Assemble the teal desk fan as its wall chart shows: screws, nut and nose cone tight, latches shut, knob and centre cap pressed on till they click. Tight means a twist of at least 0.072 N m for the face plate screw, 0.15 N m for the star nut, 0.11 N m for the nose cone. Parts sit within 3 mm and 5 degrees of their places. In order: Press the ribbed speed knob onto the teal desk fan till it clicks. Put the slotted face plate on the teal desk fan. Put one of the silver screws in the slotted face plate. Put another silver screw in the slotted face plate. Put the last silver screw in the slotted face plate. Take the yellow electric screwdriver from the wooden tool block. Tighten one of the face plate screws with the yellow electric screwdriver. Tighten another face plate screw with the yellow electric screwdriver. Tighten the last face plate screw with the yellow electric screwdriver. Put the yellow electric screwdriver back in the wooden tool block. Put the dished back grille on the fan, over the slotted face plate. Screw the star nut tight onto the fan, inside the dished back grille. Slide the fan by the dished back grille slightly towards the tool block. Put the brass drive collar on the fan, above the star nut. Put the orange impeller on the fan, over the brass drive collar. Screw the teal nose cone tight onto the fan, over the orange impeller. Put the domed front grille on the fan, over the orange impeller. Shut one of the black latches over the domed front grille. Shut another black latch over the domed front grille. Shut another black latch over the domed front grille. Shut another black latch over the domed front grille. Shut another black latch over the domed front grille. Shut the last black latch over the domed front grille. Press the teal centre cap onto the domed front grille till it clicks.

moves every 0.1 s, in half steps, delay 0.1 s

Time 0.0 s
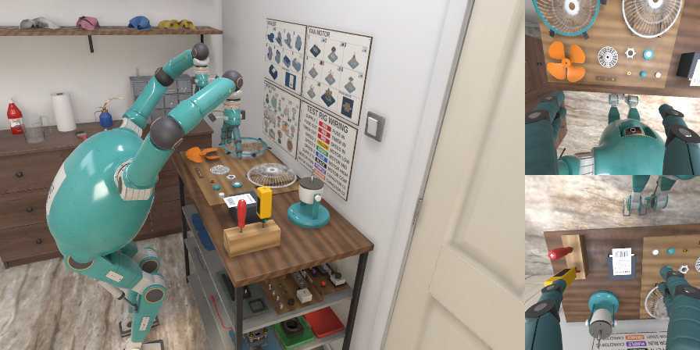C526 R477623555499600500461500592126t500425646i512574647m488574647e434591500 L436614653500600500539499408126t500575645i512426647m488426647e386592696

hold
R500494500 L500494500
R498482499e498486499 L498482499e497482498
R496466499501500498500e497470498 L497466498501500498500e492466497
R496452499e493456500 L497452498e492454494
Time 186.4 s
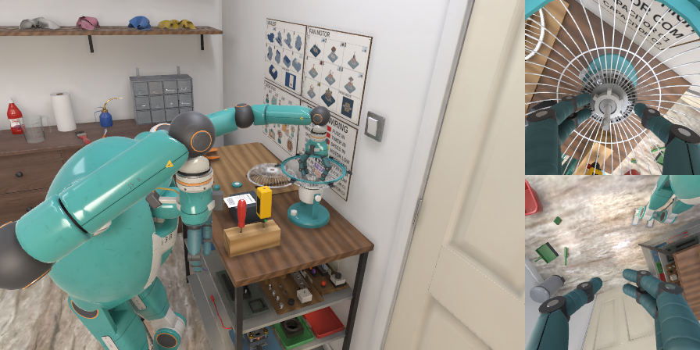C526 R474608383500600500496500600028t500477646i512522647m488522646e416583353 L555653568501600500589500455060t500539646i512462647m488462647e485605592

L500500504500392500500
L500500504500392498500
L500500504500390498500
L498500504500390500500
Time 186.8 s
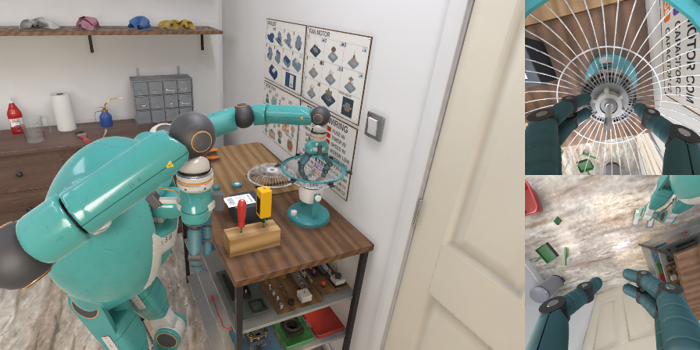C526 R474608383499600500496500600028t500477646i512522647m488522646e416583353 L555653569501600500595499532060t500539646i512462647m488462647e484605592

L498500504500390500500
L498500504500392498500
L496500502500390498500
L496500502500390500500
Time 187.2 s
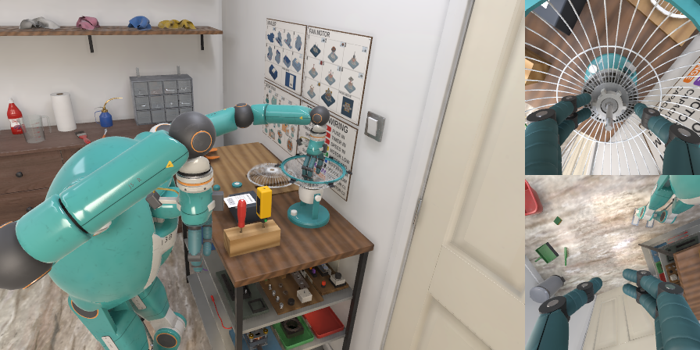C526 R474608383499600500496500600028t500477646i512522647m488522646e416583353 L554653569501600500542500591060t500539646i512462647m488462647e484605593

L496500500500392500500e498490502
L496500500500398500500t500496500i500504500m500504500
L498502500500436500500t500493499i500505499m500505499
L500504500500476500500t500497500i500503500m500503500
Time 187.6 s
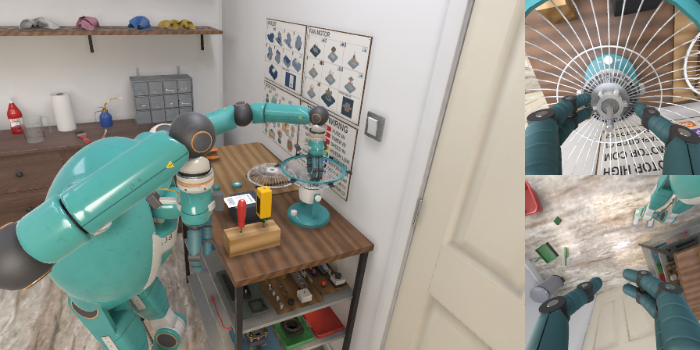C526 R474608383499600500496500600028t500477646i512522647m488522646e416584353 L553653569500600500468500595057t500538646i512464647m488464647e483603593

Lt500491498i500507499m500507499
Lt500501500i500500501m500500501
Lt500497500i500503500m500503500
Lt500497501i500504501m500504501
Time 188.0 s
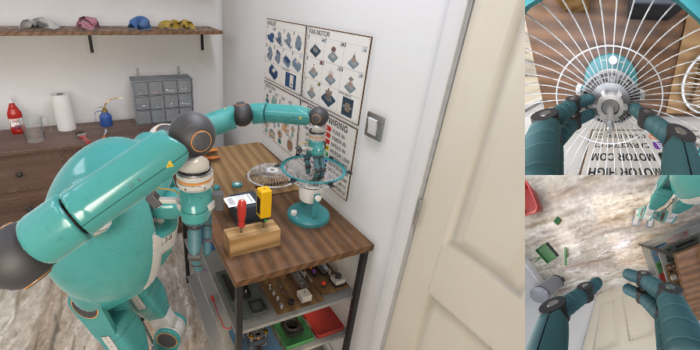C526 R474608383500600500496500600028t500477646i512522647m488522646e416584353 L554654569500600500464500593047t500532645i512468646m488468646e483604593

Li500505500m500505500
Lt500496500i500505500m500505500
Lt500501500i500506500m500505500
Lt500501500m500505500
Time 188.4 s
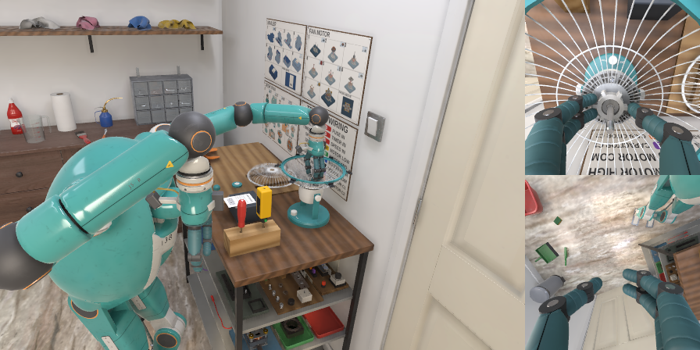C526 R474608383499600500496500600028t500477646i512522647m488522646e416584353 L553654569500600500464500593040t500529645i512471647m488473647e483604593

Li500506500m500505500
Li500506500m500500499
Lt500489498i500508498m500507498
Lt500478493i500515494m500515495
L500502502500508500500t500470488i500522491m500522492
